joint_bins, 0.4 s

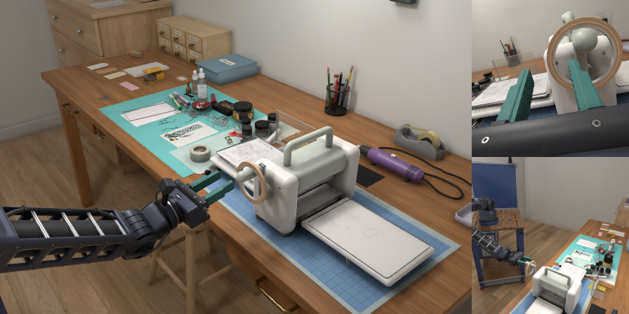R joints 28 77 57 100 -53 -48 -23, 997 218 153, 70 70 15, 71 -71 0, 41. Camera 1144 -597 705, -12 85 -51, 99 13 -2

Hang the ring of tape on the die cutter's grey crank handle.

140 123 126 149 129 119 123 104
